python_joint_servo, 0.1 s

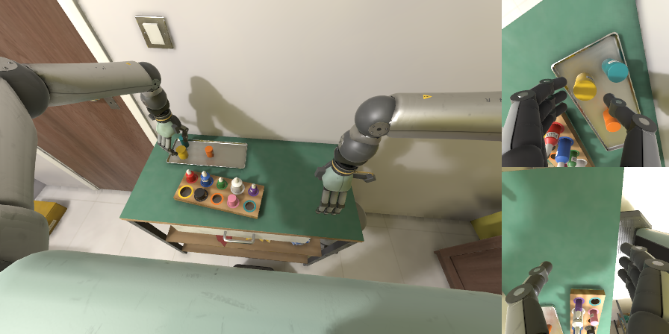R joints 104 45 -116 125 -72 0 -12, 415 -205 941, -1 0 -100, -100 0 1, 105, tips 0 -62 145, 23 60 147, 0 60 147, -23 60 147. L joints 96 38 -124 69 -62 15 -87, 621 359 883, 1 -1 -100, 86 -51 1, 56, tips 0 38 145, 23 -36 147, 0 -36 147, -23 -36 146. Torso joints 779. Base. Head 5 56. Camera 127 7 1493, 55 5 -83, 9 -100 0
right.servo_j([1.810, 0.777, -2.018, 2.188, -1.250, -0.009, -0.203])
right.gripper.move(0.105)
right.move_thumb(0.000, -0.062, 0.145)
right.move_index(0.023, 0.060, 0.147)
right.move_middle(0.000, 0.060, 0.147)
right.move_ring(-0.023, 0.060, 0.147)
left.servo_j([1.684, 0.665, -2.170, 1.210, -1.083, 0.270, -1.522])
left.gripper.move(0.056)
left.move_thumb(0.000, 0.038, 0.145)
left.move_index(0.023, -0.036, 0.147)
left.move_middle(0.000, -0.036, 0.147)
left.move_ring(-0.023, -0.036, 0.146)
torso.move(0.779)
base.move(0.000, 0.000, 0.000)
head.move(0.088, 0.977)

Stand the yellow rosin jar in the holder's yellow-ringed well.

right.gripper.move(0.106)
left.servo_j([1.655, 0.657, -2.171, 1.190, -1.060, 0.263, -1.525])
left.gripper.move(0.057)
left.move_index(0.023, -0.037, 0.147)
left.move_middle(0.000, -0.037, 0.147)
left.move_ring(-0.023, -0.037, 0.146)
